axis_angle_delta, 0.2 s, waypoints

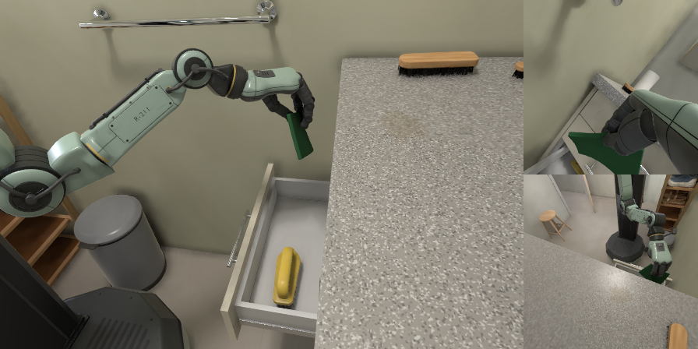R 590 436 842, 39 18 -91, 82 38 42, 0, tips 19 49 148, 28 62 151, 7 62 152, -16 58 146. Camera 688 -217 1231, -22 73 -64, 97 22 -9

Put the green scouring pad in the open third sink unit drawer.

position: 0.0 0.0 -3.8; rotation: -0.06 0.05 1.00 0.5; thumb: 0.6 3.7 -1.9; index: -0.4 -2.6 -1.2; middle: 0.0 -1.6 -0.9; ring: 0.0 0.0 0.0
